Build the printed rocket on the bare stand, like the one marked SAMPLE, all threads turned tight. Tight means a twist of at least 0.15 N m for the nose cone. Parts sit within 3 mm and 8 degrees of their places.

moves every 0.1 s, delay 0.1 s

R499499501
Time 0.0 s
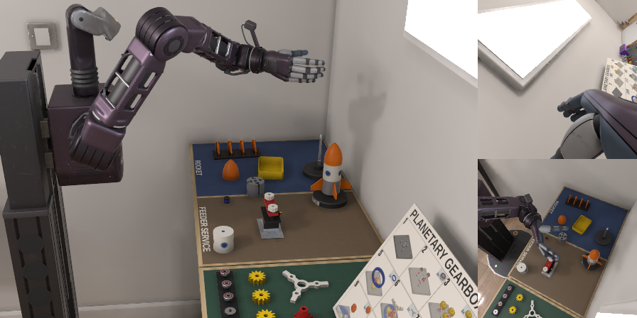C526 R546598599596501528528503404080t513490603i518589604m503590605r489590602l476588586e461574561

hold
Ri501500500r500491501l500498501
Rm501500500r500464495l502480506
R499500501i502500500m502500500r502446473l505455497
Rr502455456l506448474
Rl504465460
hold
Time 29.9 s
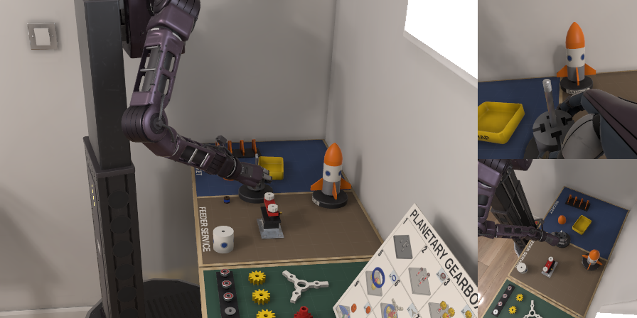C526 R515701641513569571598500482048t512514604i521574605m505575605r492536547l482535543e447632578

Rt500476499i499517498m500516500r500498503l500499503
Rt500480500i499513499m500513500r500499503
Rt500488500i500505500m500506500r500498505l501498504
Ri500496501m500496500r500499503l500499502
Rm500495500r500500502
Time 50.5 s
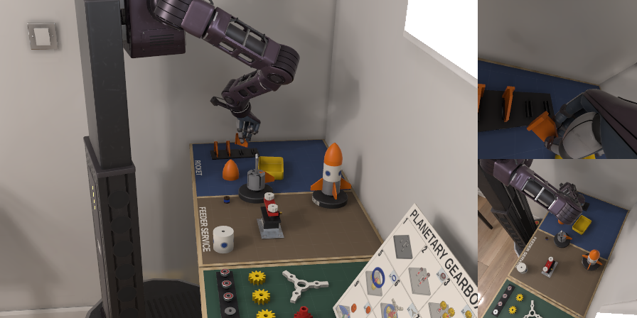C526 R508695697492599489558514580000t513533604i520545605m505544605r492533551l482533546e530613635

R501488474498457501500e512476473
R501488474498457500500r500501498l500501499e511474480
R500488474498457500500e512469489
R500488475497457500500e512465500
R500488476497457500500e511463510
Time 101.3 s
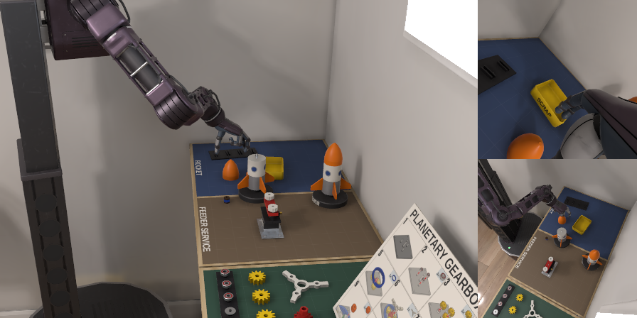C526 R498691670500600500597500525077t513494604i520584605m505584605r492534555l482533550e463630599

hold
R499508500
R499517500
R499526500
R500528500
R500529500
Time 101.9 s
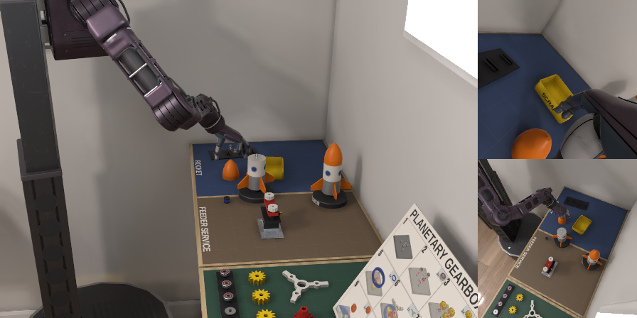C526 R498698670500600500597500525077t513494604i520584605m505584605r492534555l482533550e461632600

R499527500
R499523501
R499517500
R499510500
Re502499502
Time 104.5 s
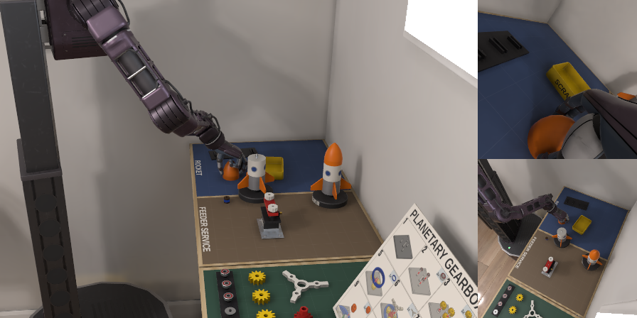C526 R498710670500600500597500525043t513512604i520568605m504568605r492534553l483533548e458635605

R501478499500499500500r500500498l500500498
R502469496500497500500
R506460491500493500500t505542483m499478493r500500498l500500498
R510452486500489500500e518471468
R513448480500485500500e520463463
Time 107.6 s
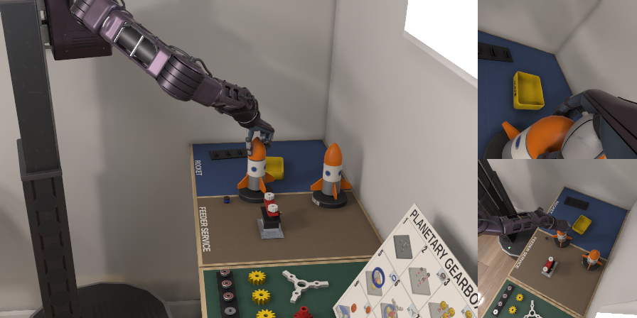C526 R517678641499600499575502566042t513512605i521567605m505567605r491535547l482534543e469603574

R500503500499558499500
R500502500499548499500
R500502501499534500500
R500502500500524500500
R499503501500521500500e507504515
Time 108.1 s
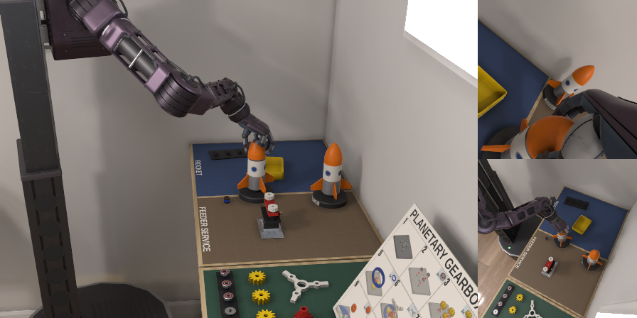C526 R516678640499600499600501492042t514511605i521567605m505566605r491535547l482535543e467615582

R499503503500521500500e523482517
R499503503500522501500e540459524
R499503502499525501500e545448532
R500503500499525501500e536456535
R500502499499517501500
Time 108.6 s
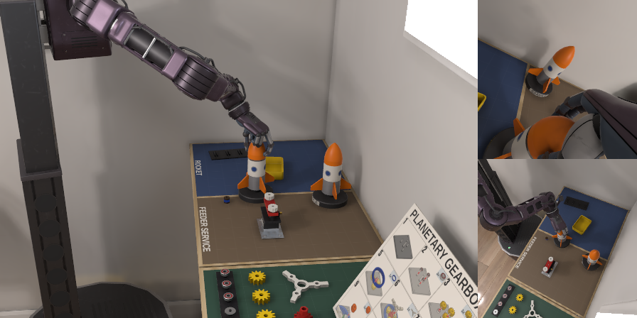C526 R516678641499600500590501457042t512512604i521567605m505567605r491535547l482535543e479605592

hold
Re502498503
hold
Rt505543483i497477495m500480494r500501500l500501500
R500502500499500500500t504541486i497479496m500482495
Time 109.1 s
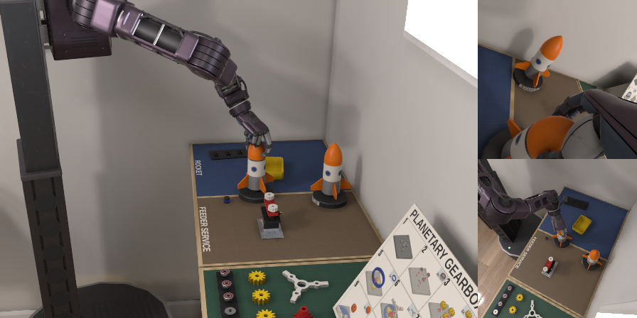C526 R516678640498600500583502444042t514511605i521567605m505566605r491535547l482535543e484598598

Rt501519497i498491499m500492499
Rt500499500i501500500m500501500r500499500l500499500e502497503
Rt500497500i501502500m500502500r500499500
Rt500496500i501504500m500504500
Rt500488499i500513500m500513500r500500501l501499502
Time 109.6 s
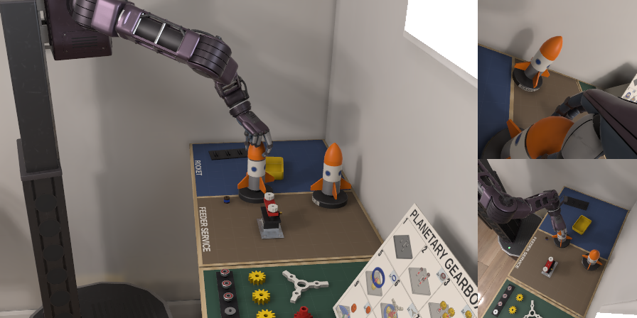C526 R517678640498600500583501444047t513508605i521568605m505568605r491535547l481535543e485597598

Rt500490499i499511500m500511500r500499505
R499500501501492501500t500495500i499504500m501505500l501499505
R499499501501481502500t500501500m501499500
R500499501502465504500t499504500
R500498501502451506500r500500502l500500502e494481472
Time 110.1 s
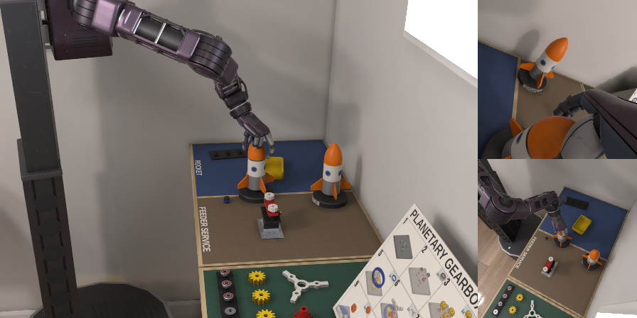C526 R517679640497600500586502449067t513499604i520578605m505578605r491534551l482533546e484596596

R500498502502442508500
R500498502500440509500
R499498502499441509500r500500502l500500501e499480489
R498498504498442508500
R498498504498449506500
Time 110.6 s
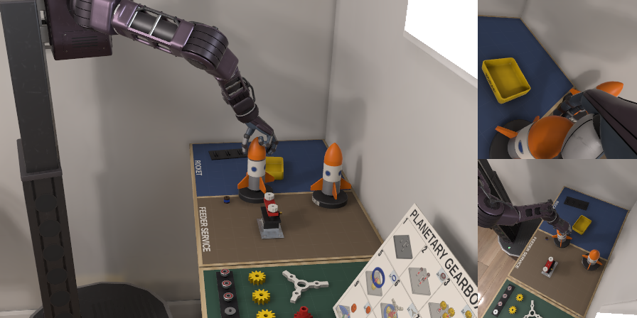C526 R516678641486599493591516539061t512502604i520576605m506577605r491534554l482533549e483587587

R500498503498461503500
R501498501497471501500e511480525
R501498501497476501500
R498499502497476501500e496516491
R496500502497468502500e491528483
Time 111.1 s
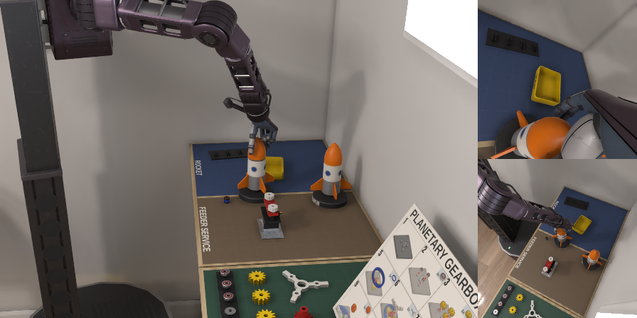C526 R517678641488597480552523582061t512502604i520576605m506577605r491534555l482533550e488577596

R495500501496456501500e491530487
R496499501496447501500e496524500
R496499501497441500500e500518509
R496500501499440500500e502514514
R496500500500439499500e503511516
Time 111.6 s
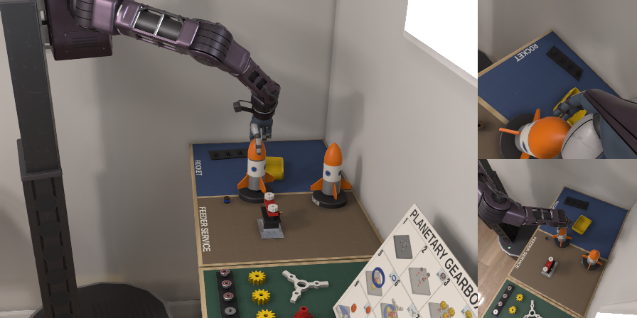C526 R516678641502596471491529595061t512502604i520576605m506577605r491534555l482533550e485589594

R497500498500438499500e504507518
R497499498500438500500
R497499498500439500500e505501519
R498499498500439500500
R499499497500440499500e505495516
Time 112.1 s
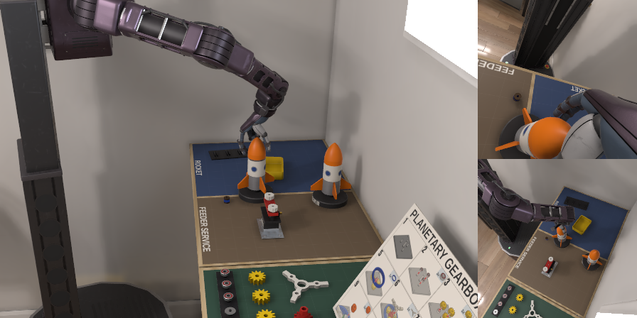C526 R516678641526596487414529543061t512502604i520576605m506577605r491534555l482533550e487592602

R499499498500439500500
R500499498500444500500
R499500499500455500500e503495507
R500500499500470499500
R500499500500485499500
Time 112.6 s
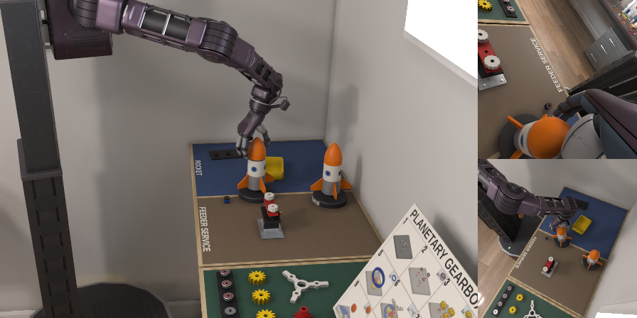C526 R516678640525596514416529454061t512502604i520576605m506577605r491534555l482533550e489590608

hold
hold
hold
R498499501500500500500
Rt500507501i500496500m500495500
hold
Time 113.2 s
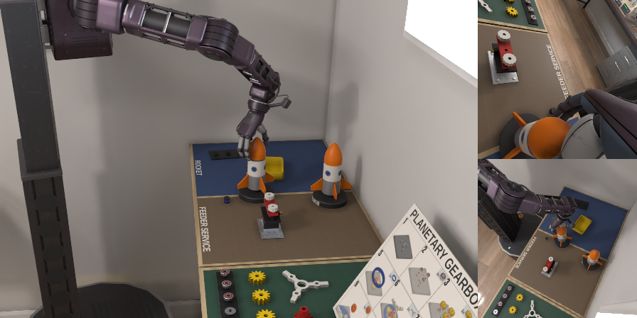C526 R516678640522596519427529438061t512502604i520576605m506576605r491534555l482533550e489589608

Rt500506500i500496500m500495500
R499500501t500503500i500496500m500495500
R499500501500501500500t500499500i499500500m500499500
R499500501500510500500t501509499i499494500m500494499r500500499
R498499501500523500500t502523496i499488499m499488497r500500498l501500498
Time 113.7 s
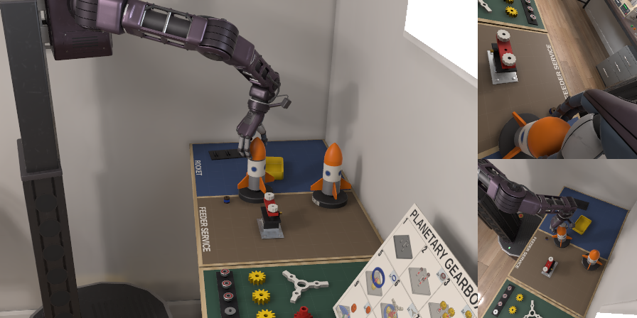C526 R516678640522596519426529439050t512509605i520571605m506571606r491534555l482533550e489589608

R498499502500540500500t503534491i499482497m499483495
R498500503500552500500t502527494i499486498m499486497r500500498e498505494
R498499504500560500500t501522496i499488499m500488498r500500498l501500498
R499499504500563500500t501515498i500492499m500491499r500500498
R500500504500563500500t501511498i500494499m500493499r500500498l500500498e496501483
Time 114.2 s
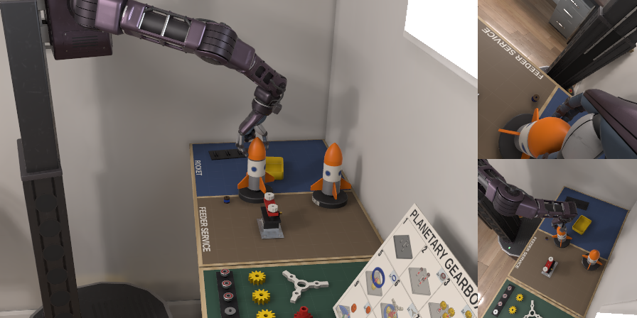C526 R516678641529596501404529496044t512512605i520568605m505568605r492534553l482533547e488591606

R500500504500562500500t500508499i500496499m500495499r500500498l500500498e496497482
R501499503500562500500t500506500i499497500r500500498e496495481
R502499502500562500500t500505500i499498500m500497500r500501498l500501499
R502499502500562500500t500504500r500501499
R502499501500562500500r500501501l500501501e499485487
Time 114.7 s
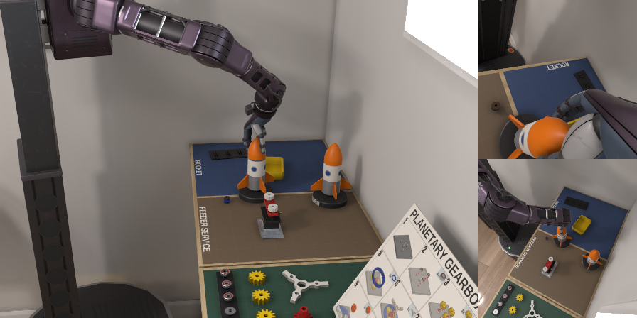C526 R516678641513596474456529585046t512510605i520569605m506569605r492534549l482534545e486590597

R502500501500558500500t500506499i500496500m500495499l500500501
R502500500500554500500t501508499r500501500
R501499500500550500500l500500499
R500499499500546500500e502487501
R500500500500544501500t500506500e497500493
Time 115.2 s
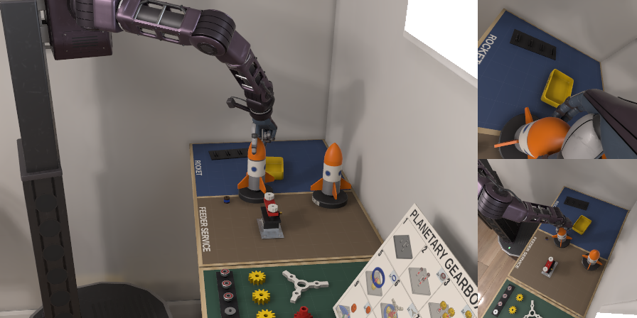C526 R517678641488596473540529587046t513510604i520569605m506569605r492535550l482534545e487582595

R500500500500548501500i499497500m500496500e490518481
R500499498500555500500t501505500l501500501
R500499497499561499500t503506500r500499501
R500500497499563499500t503507500m500495499
R499500498499563500500i500496500m500494499r499500500
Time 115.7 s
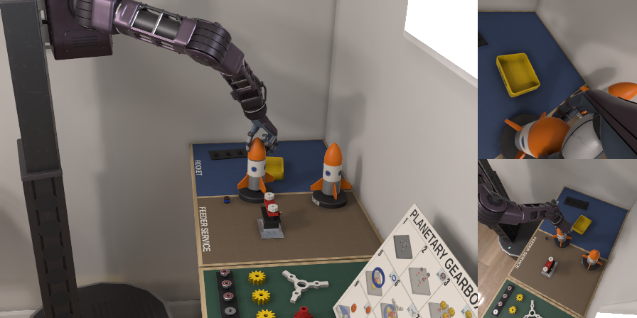C526 R517678641472596490589530536046t512510605i520569605m506570606r492535550l482534545e484587590

R498500498500563500500t501508499r500501499l500500499e502511510
R497500498500564500500i500496500r500501498
R497500498499564500500e505506517
R496500499499563501500e506504520
R496500500499562501500t501507500m500496500e508497523
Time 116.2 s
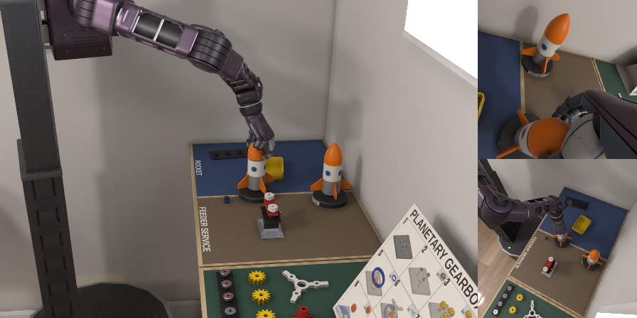C526 R517678640479596521569529434046t512510604i520569606m506569605r492536549l482534544e485592594

R496499500500557501500t502506500i499497500e508495522
R496499501500546501500t502505500r500499501l500500501e507494519
R497499501500531501500e505494513
Rt502506500
R499500501500505500500t501508500i500496500m500495499
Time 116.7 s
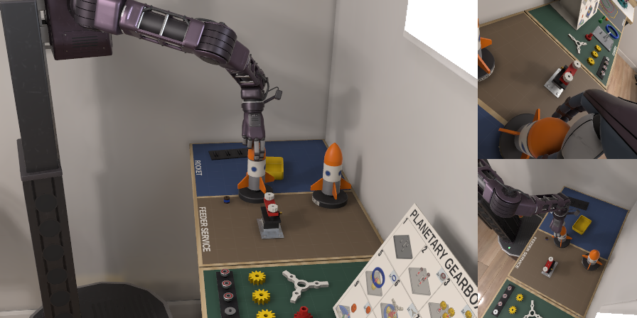C526 R516678640498596529506529405046t513510605i519569606m506569606r492535550l482534545e488590603

Rt501509499r500501499l500500499
Rm500494499
Rt501507499m500496499
Rt500502500i500499500m500499500r500499500
R499499502500498500500t500499500i500501500m500501500r500499501l500500501
R499499502500489500500t500496500i500503500m500503500
R500499501500476500500t500495500i500505500m500505500
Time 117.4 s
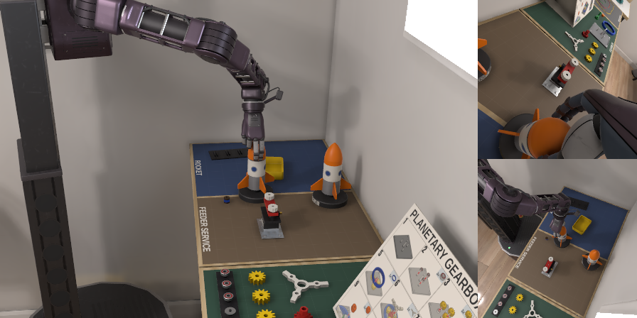C526 R516678640499596529504529405047t512510605i520570606m506570606r492535549l482534544e488590604

R501500501500460500500t500493500i500507500m500507500r500500502l500500501
R502500501500447500500i500505500m500505500r500498503l500500501e499489489
R501500502500441500500i500502500m500502500l500500501e497493485
R501499503500439500500r500499503l500500501
R500499503500439500500r500501503l501499503
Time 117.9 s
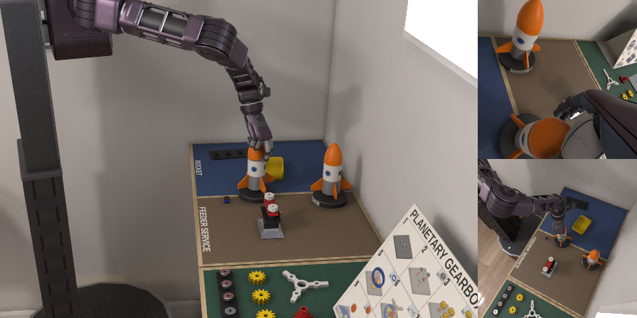C526 R517678641481596522563530428061t512503605i520577606m506577606r492533552l481534546e488587600

R500499503500438500500l501499503e493500480
R499499503500439500500l501499503
R499500503500439500500e494501485
R499499503500440500500e495500488
R498499503501441500500
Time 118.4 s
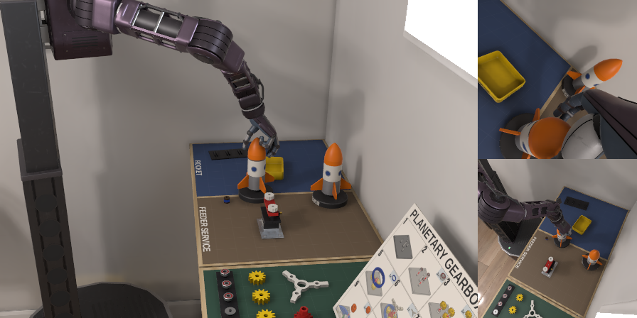C526 R517678641470595495594530516062t512502605i520577606m506576606r492534555l482533550e485586592

R497499503501444499500
R497499502501448499500
R497500502500450499500e500506502
R497500502499449500500
R496500501500448500500
